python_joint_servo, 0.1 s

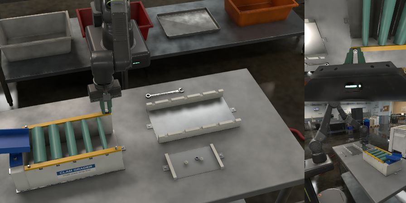R joints 10 40 88 0 52 169, 531 -147 134, 0 0 -100, 2 -100 0, 12. Torso joints 526. Base. Camera 1532 -278 1167, -68 21 -70, 28 96 2
arm.servo_j([0.171, 0.692, 1.542, 0.004, 0.909, 2.947])
arm.gripper.move(0.012)
torso.move(0.526)
base.move(0.000, 0.000, 0.000)

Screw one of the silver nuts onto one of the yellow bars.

arm.servo_j([0.170, 0.691, 1.548, 0.002, 0.898, 2.949])
arm.gripper.move(0.027)
